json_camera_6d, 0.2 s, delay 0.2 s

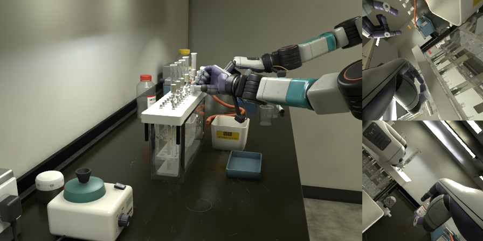R 156 -123 1284, -59 72 37, -80 -58 -16, 20, tips 15 20 122, 15 75 123, 6 36 87, -9 31 78, -18 32 70. L 21 -105 1130, -100 1 8, -7 36 -93, 0, tips 18 -39 104, 20 -54 103, 7 -33 73, -8 -29 66, -17 -31 59. Camera 441, 1 -96 -29
{"right": {"position": [0.156, -0.123, 1.284], "rotation": [-0.100, 0.395, -0.913, -0.802, -0.575, -0.161], "gripper": 0.020, "thumb": [0.015, 0.020, 0.122], "index": [0.015, 0.075, 0.123], "middle": [0.006, 0.036, 0.087], "ring": [-0.009, 0.031, 0.078], "little": [-0.018, 0.032, 0.070]}, "left": {"position": [0.021, -0.105, 1.130], "rotation": [0.032, 0.934, 0.355, -0.070, 0.356, -0.932], "gripper": 0.000, "thumb": [0.018, -0.039, 0.104], "index": [0.020, -0.054, 0.103], "middle": [0.007, -0.033, 0.073], "ring": [-0.008, -0.029, 0.066], "little": [-0.017, -0.031, 0.059]}}

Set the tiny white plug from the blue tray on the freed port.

{"right": {"position": [0.156, -0.122, 1.282], "rotation": [-0.098, 0.395, -0.914, -0.802, -0.575, -0.162], "gripper": 0.021, "thumb": [0.015, 0.020, 0.122], "index": [0.015, 0.076, 0.123], "middle": [0.006, 0.036, 0.087], "ring": [-0.009, 0.031, 0.078], "little": [-0.018, 0.033, 0.070]}, "left": {"position": [0.021, -0.104, 1.128], "rotation": [0.032, 0.934, 0.355, -0.070, 0.356, -0.932], "gripper": 0.000, "thumb": [0.018, -0.044, 0.101], "index": [0.021, -0.050, 0.100], "middle": [0.007, -0.033, 0.073], "ring": [-0.008, -0.029, 0.065], "little": [-0.016, -0.031, 0.059]}}
